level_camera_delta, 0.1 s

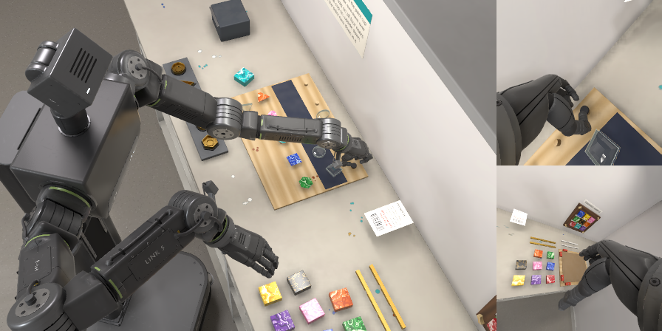R -16 1081 453, 0 100 0, 97 0 -24, 81, tips 13 -10 103, 18 89 104, 3 90 105, -11 90 102, -24 88 86. L 300 1501 926, 0 100 0, -98 0 -20, 14, tips 14 -21 90, 14 -58 91, 5 -37 62, -9 -33 56, -18 -33 50. Base. Camera 1531, -1 85 52, 100 2 0

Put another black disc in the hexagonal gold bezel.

R500500500500500500500 L500501499500500500499t500500500i500500500m500500500r500500500l501500499 B500500500
